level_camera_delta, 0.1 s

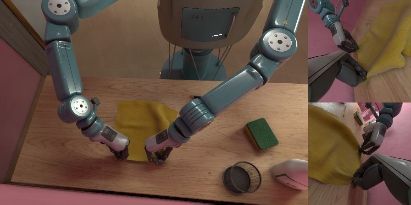R -165 691 133, -5 94 -33, 93 -8 -35, 0, tips 16 32 123, 22 45 124, 5 43 124. L -38 691 120, 0 92 -38, 99 5 12, 0, tips 15 -34 123, 24 -44 123, 4 -43 123. Camera 717, -7 91 42, 100 8 0

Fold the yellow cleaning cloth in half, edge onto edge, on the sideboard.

R500512496498500500500t501517494i497489495m500497498 L500512494499500501500t502485495i495510496m501503498
